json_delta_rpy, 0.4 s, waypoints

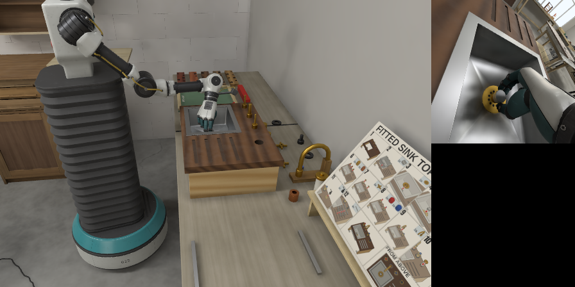R 490 -316 88, -1 0 -100, -55 -84 1, 24, tips 9 27 124, 23 67 126, 7 65 125, -10 42 60, -21 40 55. Base. Camera 136 -1468 786, 26 80 -54, 95 -31 1

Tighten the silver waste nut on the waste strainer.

{"arm": {"position": {"x": 2.9, "y": -1.6, "z": -1.0}, "rotation": {"roll": 0.7, "pitch": -0.6, "yaw": 42.4}, "grip": 0.34, "thumb": {"thumb_x": 5.9, "thumb_y": -4.4, "thumb_z": 0.8}, "index": {"index_x": 0.0, "index_y": 2.7, "index_z": -0.3}, "middle": {"middle_x": 0.2, "middle_y": 5.1, "middle_z": 0.7}, "ring": {"ring_x": 0.0, "ring_y": -0.6, "ring_z": 3.3}, "little": {"little_x": 0.0, "little_y": -0.8, "little_z": 4.3}}, "base": {"forward": 0.4, "left": -0.1, "turn_left": 0.0}}
